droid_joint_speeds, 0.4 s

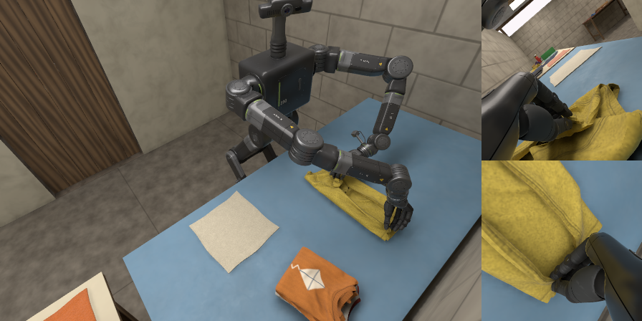R joints 79 -1 -98 36 86 -61 -56, 619 -39 837, 24 -49 -84, 6 87 -50, 0, tips 14 39 125, 23 50 126, 4 51 126, -13 47 122, -28 49 110. L joints 89 32 -134 96 18 38 42, 338 15 853, -13 -52 -84, 20 82 -54, 0, tips 15 -41 125, 21 -53 126, 4 -51 126, -12 -47 122, -28 -49 109. Torso joints 324. Base. Camera 756 -721 1712, -61 39 -69, 61 79 -9

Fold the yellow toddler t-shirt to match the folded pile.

[-0.04, 0.25, 0.15, 0.29, 0.09, 0.18, -0.02, 0.51, -0.004, -0.111, 0.015, 0.002, 0.093, 0.008, -0.002, 0.076, 0.006, -0.001, 0.073, 0.000, -0.001, 0.069, 0.001, 0.19, -0.04, -0.07, 0.20, -0.15, -0.37, 0.27, 0.52, -0.005, 0.109, 0.012, 0.003, -0.085, 0.007, -0.001, -0.077, 0.004, 0.002, -0.061, 0.001, -0.001, -0.066, 0.001, -0.001, 0.000, 0.000, 0.000]
